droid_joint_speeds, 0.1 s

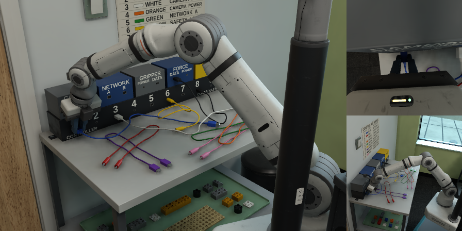R joints -45 37 79 -14 42 31, 586 471 41, 38 16 -91, 38 -93 0, 17. Torso joints 287. Camera -541 491 574, 87 -26 -42, -29 -96 -2

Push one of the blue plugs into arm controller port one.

[0.01, -0.02, 0.04, 0.03, -0.01, -0.01, 0.75, 0.000]
